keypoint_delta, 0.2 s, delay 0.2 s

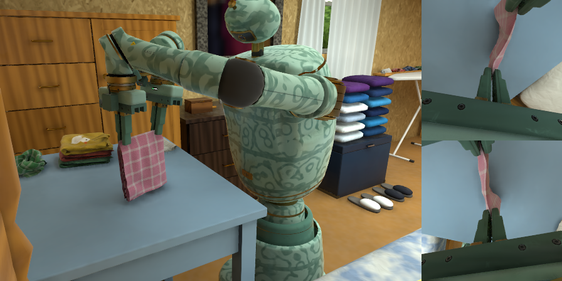R -145 217 800, -15 98 -12, -83 -6 56, 4. L -210 218 719, -5 100 1, 82 5 -57, 5. Base. Camera 1204, 0 30 95, 100 1 0

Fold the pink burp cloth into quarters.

R482483517491498497495496484 L511482500490501501476497492 B500500500
